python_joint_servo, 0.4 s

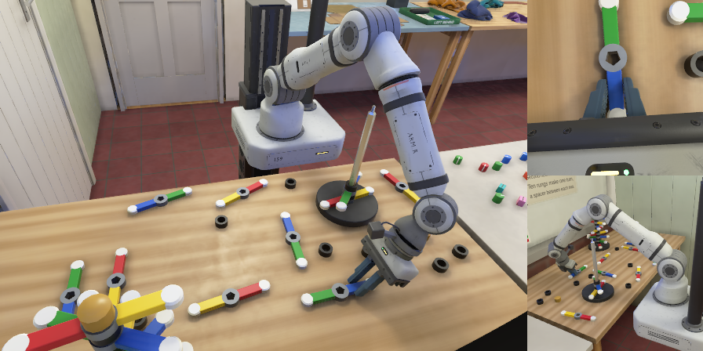R joints -7 48 87 -36 56 -58, 664 -35 903, -1 -50 -87, -100 2 0, 20. Torso joints 520. Base. Camera 983 -379 1522, -73 26 -63, 30 95 5
arm.servo_j([-0.125, 0.833, 1.520, -0.637, 0.977, -1.017])
arm.gripper.move(0.020)
torso.move(0.520)
base.move(0.000, 0.000, 0.000)

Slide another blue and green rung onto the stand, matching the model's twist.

arm.servo_j([-0.125, 0.825, 1.518, -0.631, 0.988, -1.018])
arm.gripper.move(0.014)
